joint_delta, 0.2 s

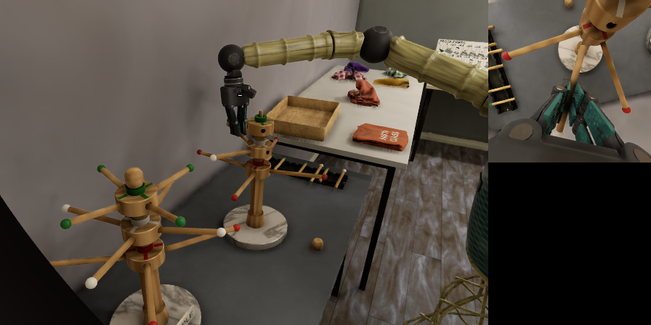R joints 105 18 72 65 -62 -88 -109, 891 -22 302, -16 8 -98, 45 89 0, 10. Torso joints 620. Camera 330 903 756, 44 -76 -47, -86 -51 2

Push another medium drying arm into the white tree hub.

R507467509472503481459490
